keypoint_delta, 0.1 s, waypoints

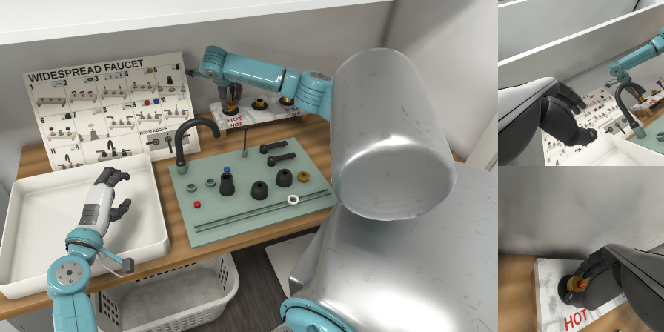R -51 619 949, 0 100 1, 44 -1 90, 31, tips 16 24 125, 22 69 125, 4 70 125. L -265 561 508, 16 52 84, 8 84 -53, 40, tips 15 -19 124, 21 -75 125, 4 -74 125. Base. Camera 709, 1 69 73, 100 -2 0

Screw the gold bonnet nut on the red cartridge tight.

R501501501512499488487500506t499499500i500503500m500503500 L501499501500506495498499501t500501500i500500500m500500500 B500500500
